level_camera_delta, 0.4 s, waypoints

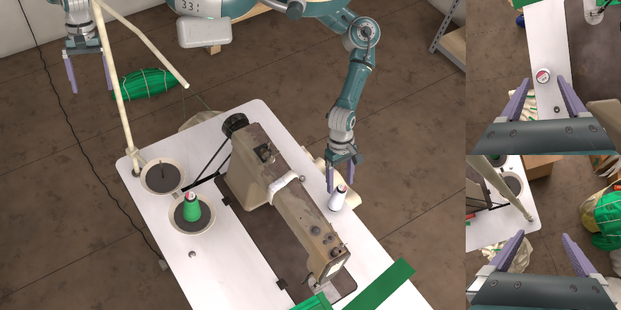R -339 941 849, 6 93 -37, -99 0 -15, 80. L 350 1154 687, 16 94 -30, -88 0 -48, 58. Camera 1268, 3 83 56, 100 -4 0

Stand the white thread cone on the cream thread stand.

R500500500 L504527491499500500462
